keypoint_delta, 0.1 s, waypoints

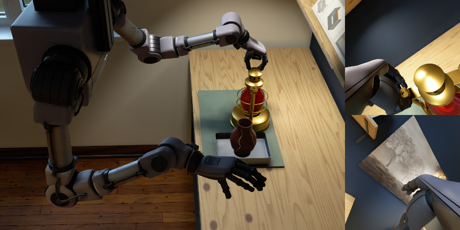R 172 929 851, 61 72 -32, 70 -69 -20, 96, tips 15 -12 123, 26 105 124, 5 106 125, -16 106 122, -40 102 103. L 305 1001 1554, 0 100 0, -100 -1 -7, 19, tips 18 -30 124, 22 -64 125, 5 -64 125, -11 -40 63, -27 -38 57. Base. Camera 1230, -1 62 78, 100 2 0

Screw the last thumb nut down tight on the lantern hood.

R501499500499501501499501500 L499498500523500512481500488t496487496i500507498m500507498r500500497l500500497 B500500500
